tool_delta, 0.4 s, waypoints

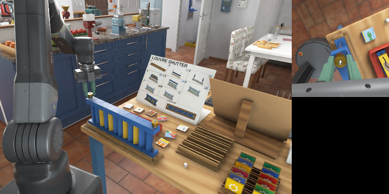R -255 450 919, 0 100 0, 83 0 56, 24. Base. Camera 1429, 1 45 89, 100 -3 0

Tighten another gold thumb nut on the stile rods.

R500500501500500535476 B500500500
